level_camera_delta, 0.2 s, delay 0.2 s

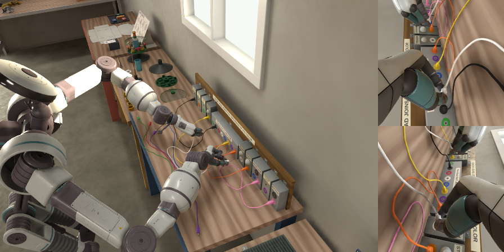R 110 1113 1142, 76 63 15, -17 -3 98, 0, tips 22 45 153, 24 72 155, 9 55 79. L -17 1117 1398, 57 63 53, -70 3 71, 0, tips 21 -46 153, 24 -73 156, 9 -56 78. Base. Camera 1194, -4 61 79, 100 7 0

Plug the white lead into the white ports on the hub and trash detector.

R531516522501482500500t503514496i503484495m500500501 L557509480499534500500t503484495i502516495m500500500 B500500500
